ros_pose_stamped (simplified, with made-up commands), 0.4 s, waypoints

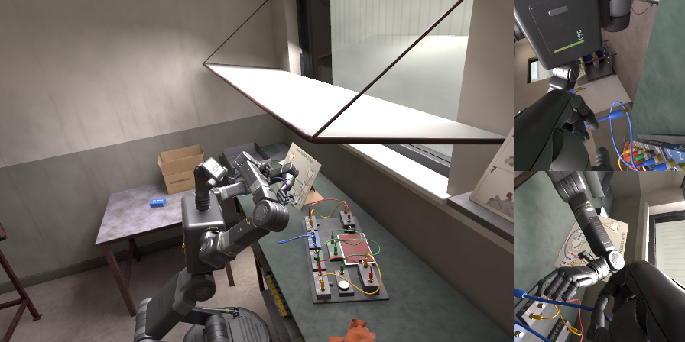R 381 -3 350, 60 -11 -79, 19 98 0, 0, tips 19 37 107, 20 51 109, 7 45 63, -10 43 55, -22 42 50. L 466 21 177, 14 -87 -47, 99 16 0, 14, tips 17 -26 107, 17 -67 108, 6 -44 74, -10 -40 67, -21 -39 59. Base. Camera 65 -1259 1025, 18 89 -42, 96 -26 -13
right_pose: {position: {x: 0.3808, y: -0.0028, z: 0.3503}, orientation: {x: 0.090, y: 0.943, z: -0.029, w: 0.319}}
right_gripper: {position: 0.0000}
right_thumb: {thumb_x: 0.0189, thumb_y: 0.0371, thumb_z: 0.1067}
right_index: {index_x: 0.0195, index_y: 0.0508, index_z: 0.1089}
right_middle: {middle_x: 0.0069, middle_y: 0.0448, middle_z: 0.0627}
right_ring: {ring_x: -0.0099, ring_y: 0.0434, ring_z: 0.0553}
right_little: {little_x: -0.0218, little_y: 0.0416, little_z: 0.0505}
left_pose: {position: {x: 0.4665, y: 0.0210, z: 0.1771}, orientation: {x: 0.554, y: 0.654, z: -0.335, w: 0.392}}
left_gripper: {position: 0.0141}
left_thumb: {thumb_x: 0.0169, thumb_y: -0.0264, thumb_z: 0.1066}
left_index: {index_x: 0.0172, index_y: -0.0672, index_z: 0.1075}
left_middle: {middle_x: 0.0065, middle_y: -0.0438, middle_z: 0.0744}
left_ring: {ring_x: -0.0100, ring_y: -0.0402, ring_z: 0.0666}
left_little: {little_x: -0.0215, little_y: -0.0390, little_z: 0.0594}
base: {forward: 0.0000, left: 0.0000, turn_left: 0.000}

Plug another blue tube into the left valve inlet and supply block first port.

right_pose: {position: {x: 0.3807, y: -0.0029, z: 0.3504}, orientation: {x: 0.090, y: 0.943, z: -0.030, w: 0.319}}
right_thumb: {thumb_x: 0.0188, thumb_y: 0.0484, thumb_z: 0.1000}
right_index: {index_x: 0.0215, index_y: 0.0384, index_z: 0.0995}
right_middle: {middle_x: 0.0069, middle_y: 0.0454, middle_z: 0.0622}
right_ring: {ring_x: -0.0102, ring_y: 0.0429, ring_z: 0.0556}
right_little: {little_x: -0.0213, little_y: 0.0414, little_z: 0.0508}
left_pose: {position: {x: 0.4666, y: 0.0210, z: 0.1773}, orientation: {x: 0.554, y: 0.654, z: -0.335, w: 0.392}}
left_gripper: {position: 0.0146}
left_index: {index_x: 0.0171, index_y: -0.0671, index_z: 0.1075}
left_middle: {middle_x: 0.0065, middle_y: -0.0439, middle_z: 0.0746}
left_ring: {ring_x: -0.0100, ring_y: -0.0402, ring_z: 0.0664}
left_little: {little_x: -0.0215, little_y: -0.0386, little_z: 0.0587}
base: {forward: -0.0001, left: 0.0000, turn_left: 0.000}
